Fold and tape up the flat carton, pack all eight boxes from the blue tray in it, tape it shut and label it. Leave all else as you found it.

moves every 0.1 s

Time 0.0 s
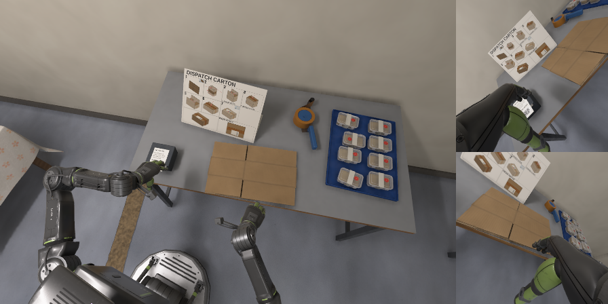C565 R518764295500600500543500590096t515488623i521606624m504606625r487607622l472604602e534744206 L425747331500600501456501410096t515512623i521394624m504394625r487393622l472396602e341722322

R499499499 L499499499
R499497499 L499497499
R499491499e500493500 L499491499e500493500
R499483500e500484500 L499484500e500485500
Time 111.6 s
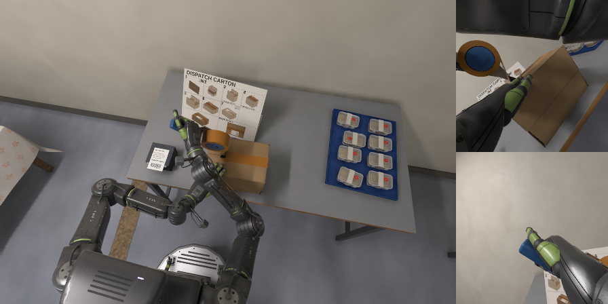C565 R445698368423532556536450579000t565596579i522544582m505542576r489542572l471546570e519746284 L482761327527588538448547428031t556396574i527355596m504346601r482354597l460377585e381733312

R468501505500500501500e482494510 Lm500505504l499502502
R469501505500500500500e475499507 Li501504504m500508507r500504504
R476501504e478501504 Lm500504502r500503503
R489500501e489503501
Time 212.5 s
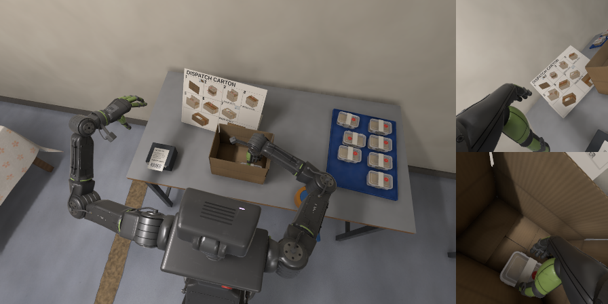C565 R523777363487588453523548584066t515507625i521588626m504587625r488589621l472590609e587729318 L403716390525591534447542426096t515513623i521395624m504394625r487393622l472396602e366729300

R506467520513500497500
R507460522521500495500t500494500i500506500m500506500r500506500l500505498
R506451517523500494500t500494500m500506500
R504444510521500494500
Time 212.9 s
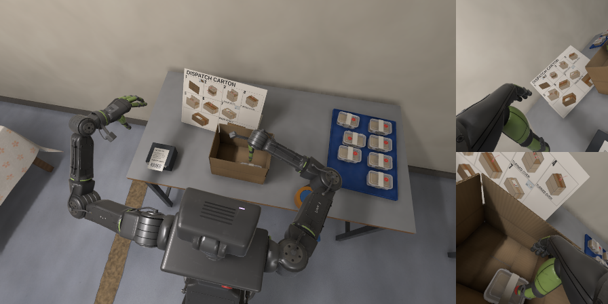C565 R526759372495598480526520594077t515501625i521593626m504593625r488594621l472594608e588720319 L403716390525591534447542426096t515513623i521395624m504394625r487393622l472396602e366729300

R503441502517500495500e506469501
R506444495514500497500t500494500i500506500m500506500r500506500l500506497
R518456489510501498500
R533471486506503500500
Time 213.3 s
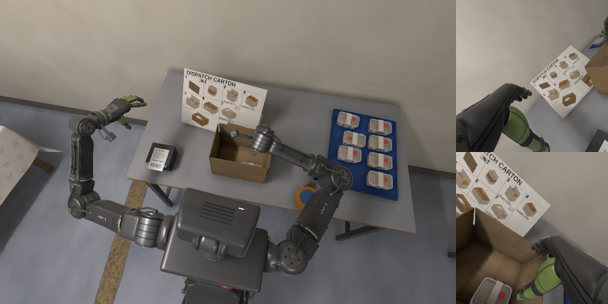C565 R531738370499600499528501596089t515495625i521599626m504599625r488600622l473596606e593709317 L402716390525591534447542426096t515513623i521395624m504394625r487393622l472396602e365729300

R547485483503505501500
R556493480502505502500
R559497478501505503500e540500453
R559497478501505503500
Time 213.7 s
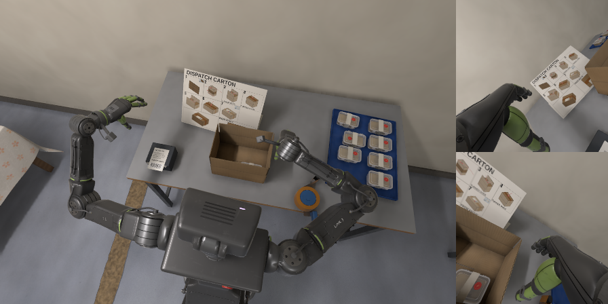C565 R555735362496600503535499594090t515494625i521600626m504599625r488600621l473597606e609709300 L403716390525591534447542427096t515513623i521395624m504394625r487393622l472396602e366729300

R558496479501505502500
R558497479501505502500
R558497479501505502500
R559497479501506502500
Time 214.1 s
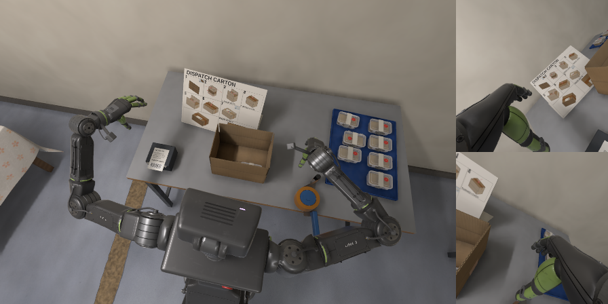C565 R580734353493600505542498591090t515494625i521600626m504599625r488600621l473597606e621709276 L403716390525591534447542426096t515513623i521395624m504394625r487393622l472396602e366729300

R559497479501506502500
R559497479501505502500
R559496479501505502500
R559497479501506502500
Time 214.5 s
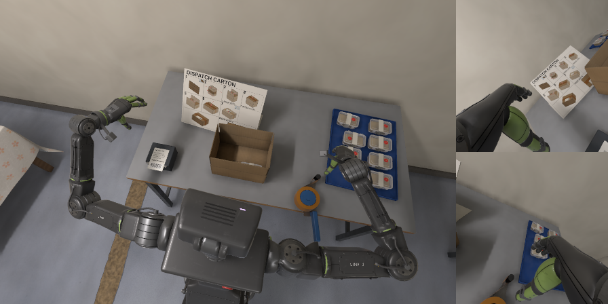C565 R606733345490599507549499587090t515494625i521600626m504599625r488600621l473597606e624707252 L403716390525591534447542427096t515513623i521395624m504394625r487393622l472396602e366729300

R558497479502506503500
R558497479502505503500
R558496479502505502500
R558497479501506502500e497499479
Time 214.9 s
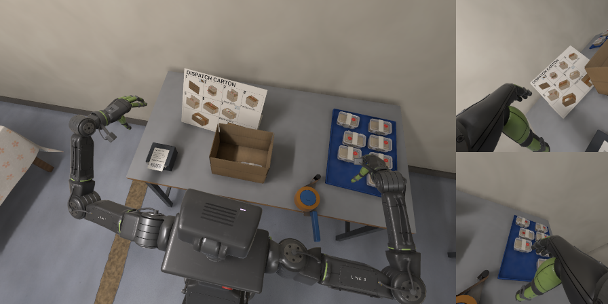C565 R631732336486598511556499583090t515494625i521600626m504599625r488600621l473598606e623704236 L403716390525591534447542427096t515513623i521395624m504394625r487393622l472396602e366729300

R558497479501506502500
R558497480501505502500
R558497480501505502500
R558497480502506502500
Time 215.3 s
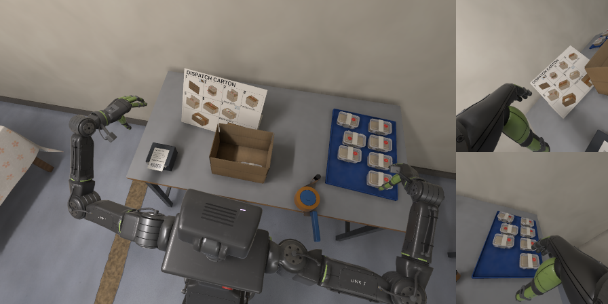C565 R656731327483598514563500578090t515494625i521600626m504599625r488600621l473598606e622704232 L403716390525591534447542427096t515513623i521395624m504394625r487393622l472396602e365729300

R558497479502506501500
R558497479501506501500
R558497480501505502500
R553497482501505502500
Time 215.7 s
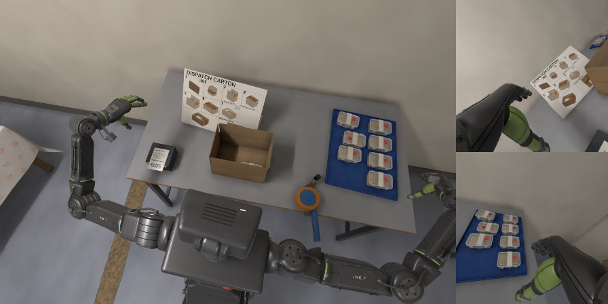C565 R682730318481597518569500573090t515494625i521600626m504599625r488600621l473598606e623705238 L403715390525591534447542427096t515513623i521395624m504394625r487393622l472396602e366729300

R532498489
R510499496
hold
hold
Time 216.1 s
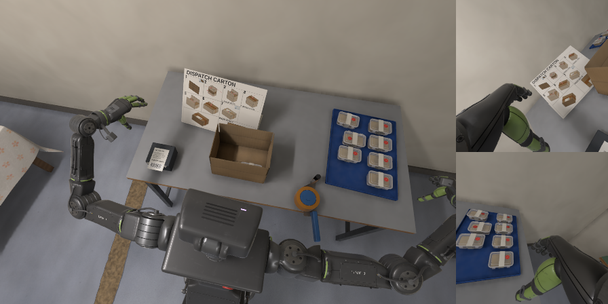C565 R687730316481597518570500572090t515494625i521600626m504599625r488600621l472598606e624705244 L403716390525591534447542427096t515513623i521395624m504394625r487393622l472396602e366729300

R499498500
hold
hold
B499495506
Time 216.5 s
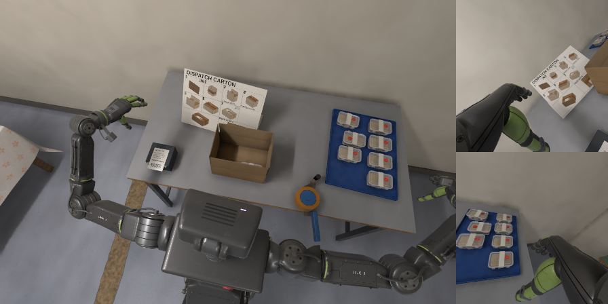C565 R687730316481597518570500571090t515494625i521600626m504599625r488600621l472598605e624705244 L403716390525591534447542426096t515513623i521395624m504394625r487393622l472396602e365729300

B496485518
B494473532
B492463543
B490455553
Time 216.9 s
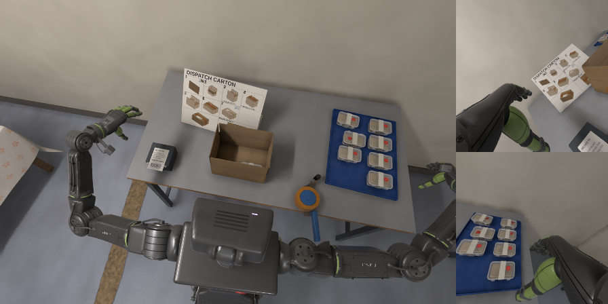C565 R691730332480597516562500578090t515494625i521600626m504599625r488600621l472598605e634705252 L401716375521591536455542421096t515513623i521395624m504394625r487393622l472396602e372729285

B489448561
B489443567
B489442569
B489443568
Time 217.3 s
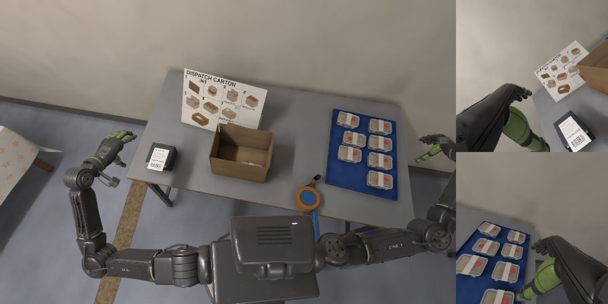C565 R695730362477597512545500589090t515494625i521600626m504599625r488600621l472599605e655705271 L403715346513591540472542414096t515513623i521395624m504394625r487393622l472396602e391729253

B489446564
B490451557
B491459549
B493468538
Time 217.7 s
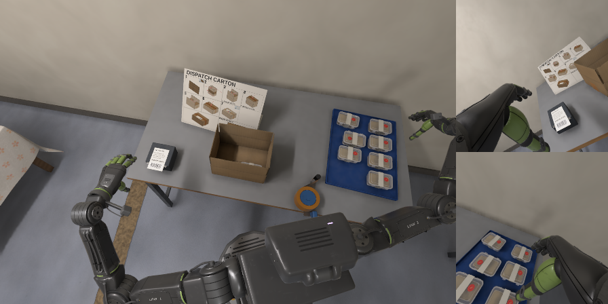C565 R695730387475597507530500596090t515494625i521600626m504599625r488600621l472599605e670705292 L409715323506591542486542410096t515513623i521395624m504394625r487393622l472396602e413729228

B495479525
B498491511
hold
hold
